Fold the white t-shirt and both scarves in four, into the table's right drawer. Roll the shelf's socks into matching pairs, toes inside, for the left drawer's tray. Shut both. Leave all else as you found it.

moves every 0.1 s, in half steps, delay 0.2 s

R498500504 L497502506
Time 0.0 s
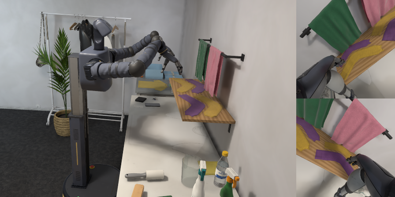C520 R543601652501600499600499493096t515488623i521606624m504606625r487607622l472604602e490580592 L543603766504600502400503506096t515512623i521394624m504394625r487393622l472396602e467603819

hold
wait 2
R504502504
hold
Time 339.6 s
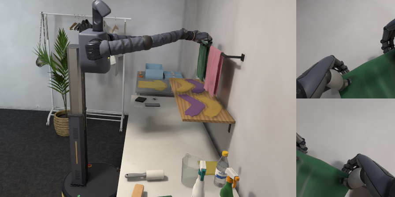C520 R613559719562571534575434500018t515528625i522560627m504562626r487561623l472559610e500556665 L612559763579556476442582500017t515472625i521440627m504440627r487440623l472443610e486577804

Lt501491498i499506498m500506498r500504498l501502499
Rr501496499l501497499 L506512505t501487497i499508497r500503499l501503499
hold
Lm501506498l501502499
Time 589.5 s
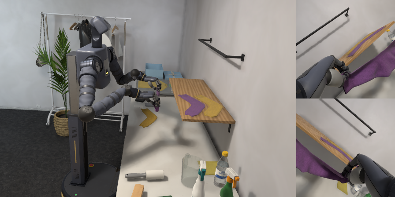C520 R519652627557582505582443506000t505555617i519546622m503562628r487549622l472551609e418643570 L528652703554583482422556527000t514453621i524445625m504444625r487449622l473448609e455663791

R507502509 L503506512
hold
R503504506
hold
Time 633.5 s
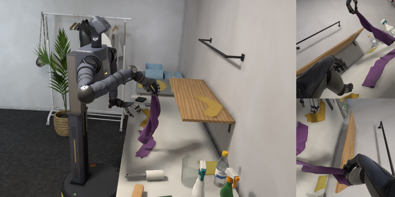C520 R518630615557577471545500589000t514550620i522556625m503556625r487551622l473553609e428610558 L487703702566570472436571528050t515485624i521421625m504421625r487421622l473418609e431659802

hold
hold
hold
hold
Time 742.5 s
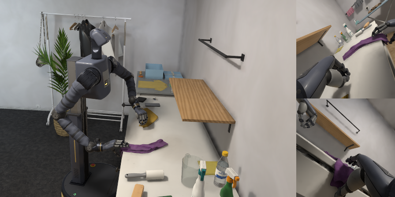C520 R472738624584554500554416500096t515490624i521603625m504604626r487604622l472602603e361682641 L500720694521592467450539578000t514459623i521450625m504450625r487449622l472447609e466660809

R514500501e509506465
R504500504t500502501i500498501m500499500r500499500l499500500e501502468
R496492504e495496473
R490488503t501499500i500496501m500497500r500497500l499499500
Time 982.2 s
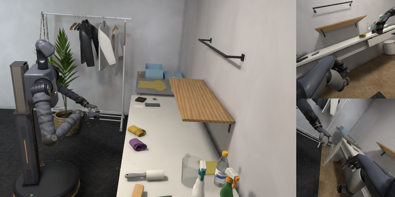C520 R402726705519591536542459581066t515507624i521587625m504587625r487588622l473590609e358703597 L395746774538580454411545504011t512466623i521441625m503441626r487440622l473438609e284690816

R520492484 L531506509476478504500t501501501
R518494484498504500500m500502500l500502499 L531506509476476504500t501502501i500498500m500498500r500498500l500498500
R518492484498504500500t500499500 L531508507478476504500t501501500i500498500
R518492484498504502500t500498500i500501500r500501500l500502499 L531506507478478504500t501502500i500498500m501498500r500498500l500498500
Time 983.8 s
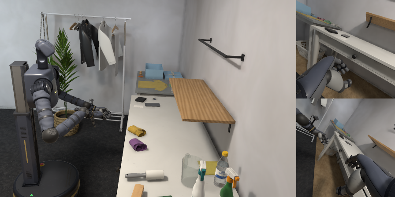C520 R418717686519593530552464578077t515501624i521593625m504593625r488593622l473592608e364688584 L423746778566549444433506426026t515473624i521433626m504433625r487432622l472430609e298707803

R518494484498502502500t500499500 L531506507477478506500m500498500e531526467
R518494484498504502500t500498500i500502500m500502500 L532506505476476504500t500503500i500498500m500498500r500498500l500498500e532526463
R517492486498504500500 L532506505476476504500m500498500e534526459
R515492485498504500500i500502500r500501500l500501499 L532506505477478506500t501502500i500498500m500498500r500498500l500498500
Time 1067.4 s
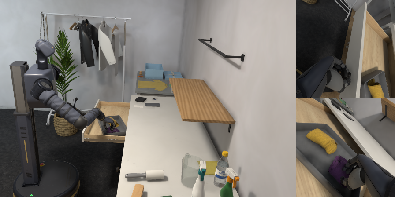C520 R433749720507600505584492554016t515531624i521562626m504562625r488563622l472565609e398687631 L379752779594529482507431428017t515468623i521438624m503436624r487438622l473437610e258704764

R513502511498500502500
R511504509498500504500
R511504511498500504500
R513502511498500504500
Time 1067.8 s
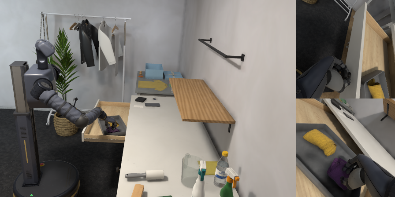C520 R436749722506600503584494554016t515531624i521562626m504562625r488563622l472565609e399686633 L379752779594529482507431428017t515468623i521438624m503436624r487438622l473437610e258704764

R511502511
R511504509498500502500i501501499
R511504511498500504500
R511504511498500504500e506486480
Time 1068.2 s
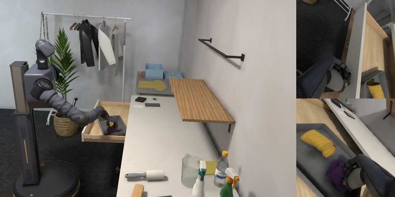C520 R438749723503600502584496554016t515531624i521562626m504562625r488563622l472565609e400685636 L379752779594529482507431428017t515468623i521438624m503436624r487438622l473437610e258704764

R511504511t500501500i500502500r500498500l500497500
R511504509498500502500t501507499i499498500m500498500r500495500l500495500
R507504507t501513497i499494499m500497499
Rt502516495i499492498m500496498
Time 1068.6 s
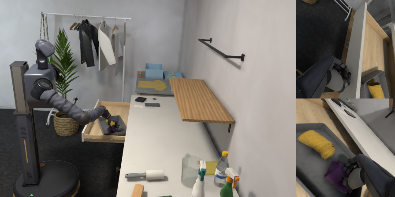C520 R440749725501600501584499554017t515531624i522563625m504562625r488562622l472564609e401684639 L379752779594529482507431428017t515468623i521438624m503436624r487438622l473437610e258704764

Rt501510497m500497499r500498500l500498500
Rt500501499i500499500r500498500l500498500
Rt499495502i500502501m500500501
Rt499494502r500498500
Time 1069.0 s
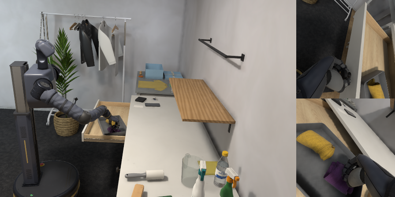C520 R441749725500600500584500554000t516543621i521557623m504558624r488557622l472559609e402683639 L379752779594529482507431428017t515468623i521438624m503436624r487438622l473437610e258704764

Rt499495502i500502501m500501501l500499500
hold
Rt500497501
R500504504t500497501l501499500
R503504506498500502500r500499500
R509504511498498502500i500501501
R511504513498498502500t500498501
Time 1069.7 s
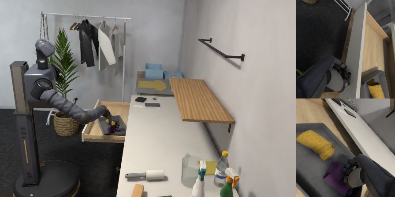C520 R441749725500600500584500554006t515538623i521559625m504559625r488555622l472557609e402683640 L378752779594529482507431428017t515468623i521438624m503436624r487438622l473437610e258704764

R513504511498498504500
R513504511l500499500
R513504511500498502500m500499500r500499500
R511506513498498502500
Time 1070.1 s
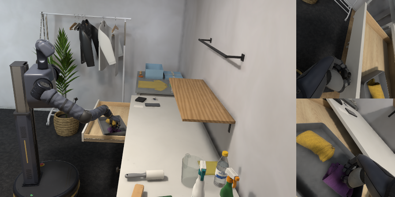C520 R443749727498600498583503555009t515535624i521559625m504559625r488554622l473557609e403682643 L379752779594529482507431428017t515468623i521438624m503436624r487438622l473437610e258704764

R511506513498498502500
R509506511498498504500i500499500
R511506511t501501500
R513506513498498502500l500499500
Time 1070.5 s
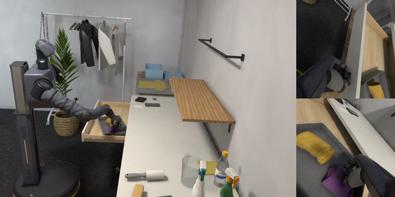C520 R445749729496600497582505557009t515534624i521559625m504558625r488554622l473556609e403681646 L378752779594529482507431428017t515468623i521438624m503436624r487438622l473437610e258704764

R513506513498498504500
R511506511498500504500t500502500r500499500
R511508511498500502500
R511508511498500502500m500499500
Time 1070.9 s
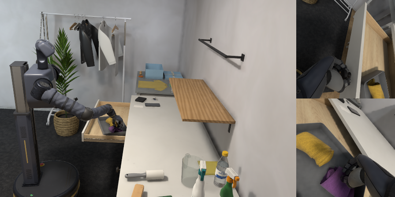C520 R448750731494600496581508557009t515534625i521558625m504558625r488554622l473555609e403680650 L378752779594529482507431428017t515468623i521438624m503436624r487438622l473437610e258704764

R509506511498498504500
R507506509498498504500t501502499l500499500
R505506507i500499500r500499500
R504506504498500502500
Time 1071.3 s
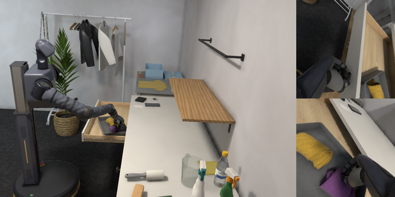C520 R450750732491599494581511558007t514536625i521558625m504557625r488553622l473555609e403680654 L378752779594529482507431428017t515468623i521438624m503436624r487438622l473437610e258704764

hold
hold
hold
hold
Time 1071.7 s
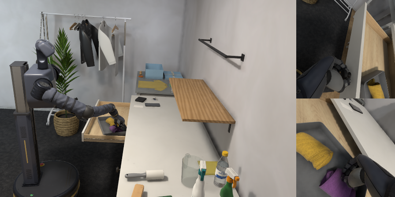C520 R450750732490599493581512558005t515537624i520557625m504557625r488552622l473554609e403680655 L378752779594529482507431428017t515468623i521438624m503436624r487438622l473437610e258704764

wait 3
R502502504502500496500
R504500504505500494500
R504498504505500492500
R501498506505500492500
R502498504505500492500
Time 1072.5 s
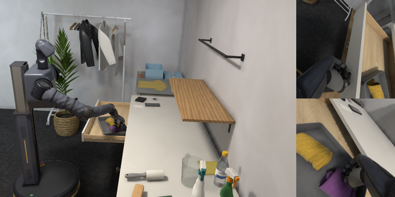C520 R451750733493600495581508558005t515537624i520557625m504557625r488552622l473554609e403680653 L378752779594529482507431428017t515468623i521438624m503436624r487438622l473437610e258704764

R502498504505500494500
R502496504505500494500t500495500i501504500m500504500r500511500l500507500e506496454
R502496504505500494500t500494500i501505500m500505500r500510500l500510500
R502494502505500494500r500509500
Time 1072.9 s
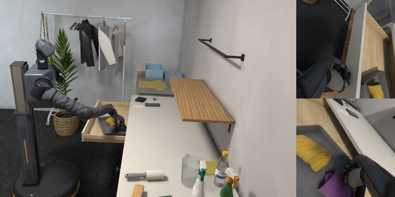C520 R451749733498600499581502558005t515537624i521557625m504557625r488552622l473554609e403680651 L378752779594529482507431428017t515468623i521438624m503436624r487438622l473437610e258705764

R500494502503500494500r500504500l500506500
R500492502503500494500
R500492504505500494500l500501500
R500490502505500494500
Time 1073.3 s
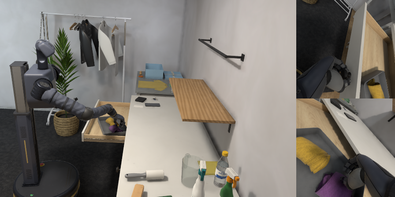C520 R451746733503600502581497558015t515531624i521562625m504562625r488562622l473564609e403680648 L378752779594529482507431428017t515468623i521438624m503436624r487438622l473437610e258705764

R500490502503500494500m500501500r500498500l500498500
R500488502502500496500t500504499i499498499m500499500r500494500l500494500
R498486504502500496500t500501500i499500500m500500501r500499500l500499500
R498484502502500496500t500503500i500498500m500499500r500496500l500496500
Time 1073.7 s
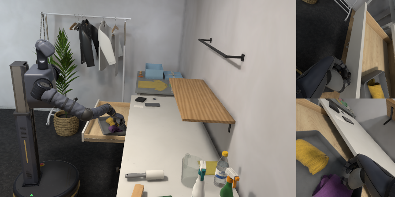C520 R451744733507600505581492558016t515531624i521562625m504562625r488562622l473564609e403681646 L378752779594529482507431428017t515468623i521438624m503436624r487438622l473437610e258705764

R496484500502500496500t501508498i500495499m500498499r500503500l500503500
R496482500502500496500t501514495i500492497m500496498
R494480499504500496500t500497501i500501500m500501500
R492480497505500494500i500505502m500501501
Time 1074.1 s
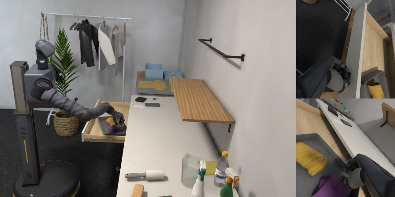C520 R451739733510599507581488558007t516537623i521558624m504561625r488560622l472562609e404680643 L378752779594529482507431428017t515468623i521438624m503436624r487438622l473437610e258705764

R492482495503502494500
R491480491503504494500
R492478483505506494500
R488478477505506494500e495492431
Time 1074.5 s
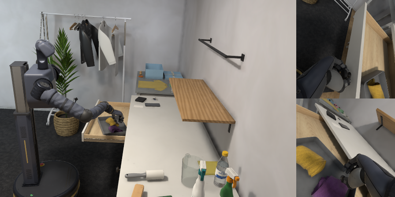C520 R449734731514599509581483557014t515533624i521561626m504561625r488562622l472564609e404680639 L378752779594529482507431428017t515468623i521438624m503436624r487438622l473437610e258705764

R487478473503504494500
R485478470503504494500
R485480470505506494500
R492488481
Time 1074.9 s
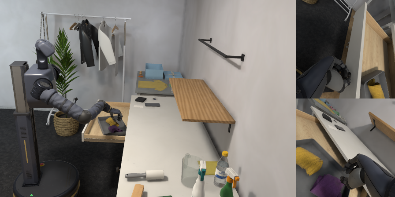C520 R447729726519597512582478553014t515532624i521561626m504561625r488562622l472564609e403680631 L378752779594529482507431428017t515468623i521438624m503436624r487438622l473437610e258704764

hold
hold
R500504504
Rt500501500i500498500r500499500l500499500 L497506506
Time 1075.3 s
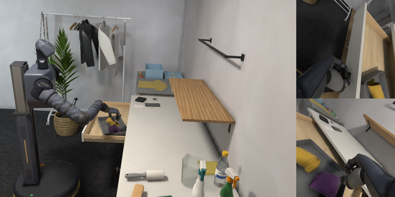C520 R445726722521597513583475551014t515532624i521561626m504561625r488562622l472564609e402680628 L378752779594529482507431428017t515468623i521438624m503436624r487438622l473437610e258704764

R500502500500500498500i500499500m500499500 L501506506
R500500496500502498500i500498499m501500500r500498500l500498500 L503506506
R499500492500504498500t500505499i500496499m500499500 L509506507
R499502490t500502500i500498500m500498500r500498500l500498500 L513506507
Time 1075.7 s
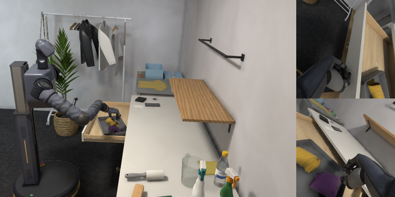C520 R445726722522597513582474551013t515533624i521560626m504561625r488561622l472563609e402680627 L379752779594529482507431428017t515469623i521438624m503436624r487438622l473437610e258704764

R501502488502502498500t500504499i500498500m500499500 L517506508
R501502486502502496500t499500500m500498500r500498500l500498500 L517506508
R498502482500504496500t500503499i500498499 L519506508
R498502478502506496500t500500501i500499500m500498500r500498500 L521506508e519518488
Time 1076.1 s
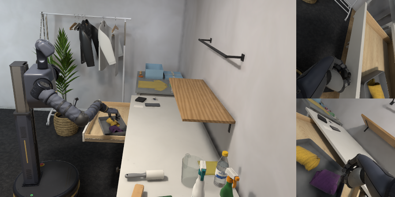C520 R445725718524596514583472548007t516536624i521558625m504559625r488559622l472561609e400681624 L381752779594529482507431428017t515469623i520438624m503436624r487438622l473437610e260706764

R499502472503508494500t500502500i500498500m500499500 L523506508e521518488
R500502464503508494500t500500501i500500501m500498500l500499500 L525506506e523518486
R500502460503506494500t500502500i500499500r500499500 L527506507
R500504454503506494500t501507498i500496499m500497499r500494500l500494500e471490423 L529506507
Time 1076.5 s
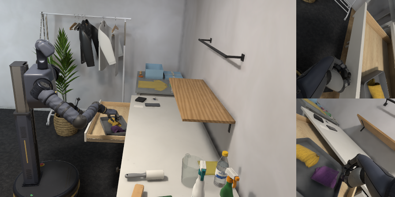C520 R444725712528595514584468544004t515537624i521556625m504558625r488557622l472560609e398682618 L385752779594529482507431428017t515469623i520438624m503436624r487438622l473437610e264709766

R501504452503508494500t500504500i500495500m500495500e470488421 L531506507
R499504450503508494500l501495500e465488422 L533506507
R499502450503506494500t499501501i500497500m500496500e461486422 L533506507
R501502450503506494500t500502500i500497499m500499500e459484424 L533506507
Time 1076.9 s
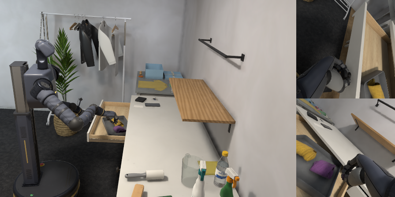C520 R444725701533593515585463539000t516541624i521553626m504554625r488552622l472555609e393682608 L391752779594529482507431428017t515469623i520438624m503436624r487438622l473437610e269712767

R501504450503508492500t501508497i500494498m500498499e457486427 L536506505
R501506450503508492500t501515495i499491497m500497499 L536506505
R499508448501508494500t500506498i499495499m500499500 L538506506
R501508446501510494500t500503499i499496499 L540506506
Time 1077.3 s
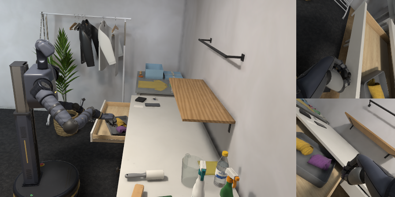C520 R444724690539591515584458533000t515542624i521552626m504551625r488551622l473553609e387681598 L397752779594529482507431428017t515469623i520438624m503436624r487438622l473437610e275715767

R501508446503510492500 L542506506
R501510444503508492500t501503499i500496499 L544506506
R502510442501508492500e454468437 L544506506e548518487
R504510440501510492500 L544506506e547516489
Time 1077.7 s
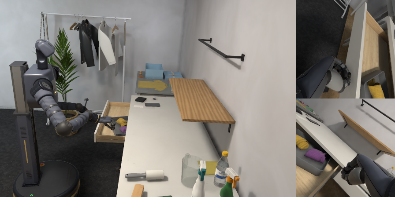C520 R444725677545588514584453527000t514541624i521551626m504551625r488551622l473553609e380680590 L405752780594529482507431428017t515469623i520438624m503436624r487438622l473437610e283718767

R504512442503510494500 L546506506e548516487
R504514442503508494500 L546504506e550514483
R504514442501508492500i500498499m500499500 L546504504e550514483
R503514444501510492500 L546504504e550512483
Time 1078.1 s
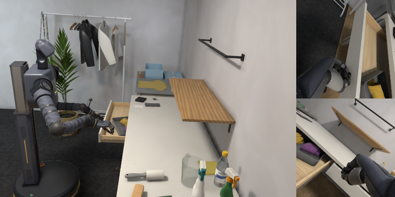C520 R444727663550586512583449521000t515541624i521551626m504550625r488551622l473553609e373676582 L414752780594529482507431428017t515469623i520438624m503436624r487438622l473437610e292721768

R505514448501510492500 L546506504e552512483
R505514452503508492500t500504499 L544504504e548508483
R503510472t500504499i500501500 L530504505
Rt500503499
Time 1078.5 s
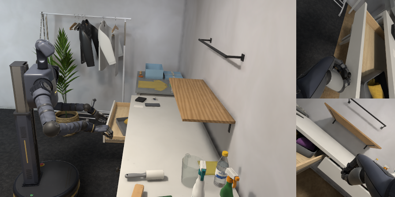C520 R445730651556582510581443515000t514541625i521549625m504550625r488551622l473553609e367673577 L423752780594529482507431428017t515468623i521438624m503436624r487438622l473437610e300722768

hold
hold
hold
Rt501504499
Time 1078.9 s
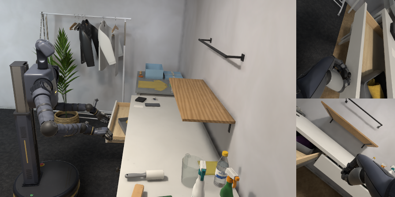C520 R445730648557582510581443514000t514540625i521549625m504550625r488551622l473553609e367673576 L425752780594529482507431428017t515468623i521438624m503436624r487438622l473437610e302722768

R501500506
hold
hold
hold
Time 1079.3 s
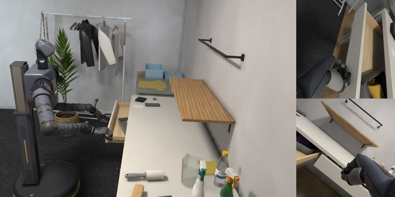C520 R445730648557582510581443514000t514540625i522549625m504550625r488551622l473553609e367673576 L425752780594529482507431428017t515468623i521438624m503436624r487438622l473437610e302722768

hold
hold
hold
Ri501501500
Lt503468486
Rt500503499i501502500
hold
hold
Ri500502500
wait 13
R504512480500504496500 L520504504
R508524459501508494500 L538504506
R511532449499508492500 L548504505
R513530451499508492500 L550504505
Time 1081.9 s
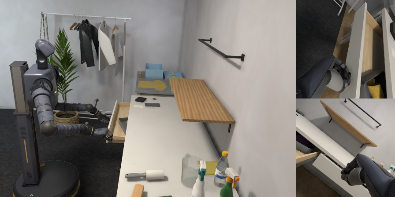C520 R445733644559581508580441511000t514540625i522549625m504550625r488551622l473553609e365673576 L428752780594529482507431428017t515468623i520438624m503436624r487438622l473437610e305722767

R510528455501508492500 L548504505e552502487
R508526459501508490500 L544504504e549500489
R510526461501508490500 L542504504e548500485
R512526463501508492500 L542504504e548498483
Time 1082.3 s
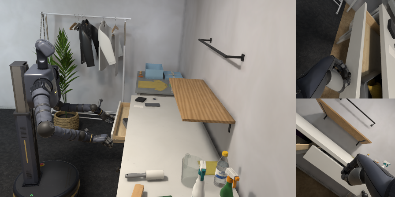C520 R448739632564577505576436507000t514540625i522549625m504550625r488551622l473553609e362673574 L438752780594529482507431428017t515468623i521438624m503436624r487438622l473437610e315722767

R511526465501508492500 L544504504e548498483
R511524469499508492500 L542504504e548496483
R511522473499508492500 L540504504e546496482
R510520475501508492500 L540504504e544494482
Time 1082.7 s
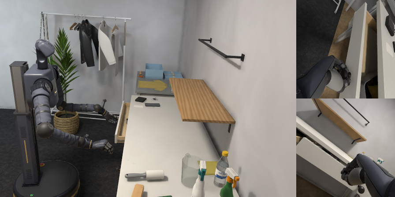C520 R450744624569573502573431502000t514540625i522549625m504550625r488551622l473553609e361676575 L446752780594529482507431428017t515468623i521438624m503436624r487438622l473437610e323722767

R512520479501508492500 L538504504e544494482
R512520481501508492500 L538504504e542492482
R512518483501506494500 L538504504e542492482
R511518487499504494500 L536504503e542490484
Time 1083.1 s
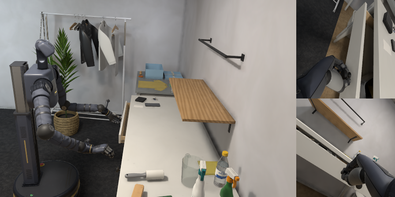C520 R453748618573568498568427498000t514540625i522549625m504550625r488551622l473553609e361679577 L454752780594529482507431428017t515468623i521438624m503436624r487438622l473437610e330720767

R513518487498504496500 L536504503
R513516487498504496500 L536504501
R515514489500504496500 L534504501
R515514491501504494500 L532502501
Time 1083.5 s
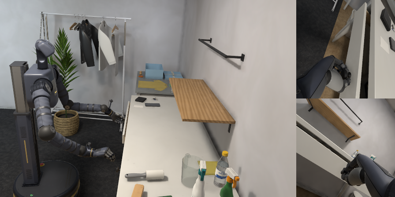C520 R455751614575566495566425496000t514540625i522549625m504550625r488551622l473553609e362682579 L461752780594529482507431428017t515468623i521438624m503436624r487438622l473437610e338718766

R513512495499504494500 L530502503
R510510497498504496500 L530504503
R510508499 L526504503
R510506501500502498500 L522502502
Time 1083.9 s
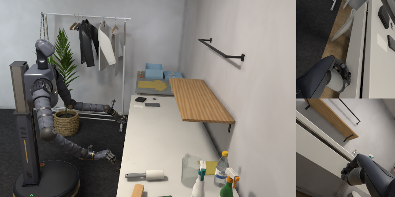C520 R458754612577563493563422495000t514540625i522549625m504550625r488551622l473553609e363685582 L466752780594529482507431428017t515468623i521438624m503436624r487438622l473437610e344716765

R508504503 L520502502
R508502505 L518504502
R508502503 L518504502
R506504503 L516502502
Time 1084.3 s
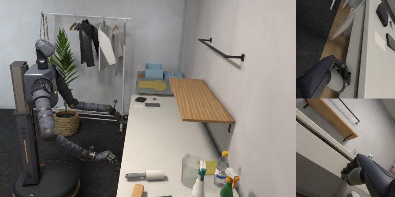C520 R460754612578562492562422494000t514540625i522549625m504550625r488551622l473553609e364687583 L470752780594529482507431428017t515468623i521438624m503436624r487438622l473437610e348714765

R506502505 L514504501
R508500505 L514504501
R506500503 L510504501
R506500503 L508504501
